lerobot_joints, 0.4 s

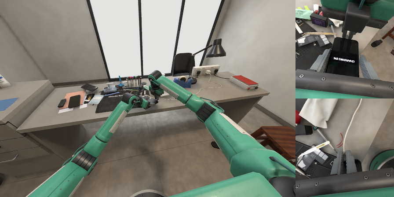R joints 66 24 -56 73 -129 105 95, 732 -214 59, 10 -14 -98, -85 -52 -1, 8. L joints 44 1 -42 85 -140 63 -10, 689 -143 70, 44 -68 -59, -84 -54 0, 71. Torso joints 514. Camera 140 -18 565, 76 -15 -63, -20 -98 0
{"right_j1.pos": 66.3, "right_j2.pos": 24.0, "right_j3.pos": -56.4, "right_j4.pos": 73.3, "right_j5.pos": -129.0, "right_j6.pos": 104.8, "right_j7.pos": 94.9, "right_grip.pos": 8, "left_j1.pos": 43.8, "left_j2.pos": 0.8, "left_j3.pos": -41.6, "left_j4.pos": 85.1, "left_j5.pos": -139.9, "left_j6.pos": 63.3, "left_j7.pos": -9.9, "left_grip.pos": 64, "t1.pos": 513.7}

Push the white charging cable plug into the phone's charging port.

{"right_j1.pos": 67.1, "right_j2.pos": 24.0, "right_j3.pos": -58.0, "right_j4.pos": 73.7, "right_j5.pos": -126.7, "right_j6.pos": 104.7, "right_j7.pos": 96.0, "right_grip.pos": 0, "left_j1.pos": 43.7, "left_j2.pos": 0.4, "left_j3.pos": -41.7, "left_j4.pos": 84.6, "left_j5.pos": -140.4, "left_j6.pos": 62.3, "left_j7.pos": -9.8, "left_grip.pos": 50, "t1.pos": 513.9}
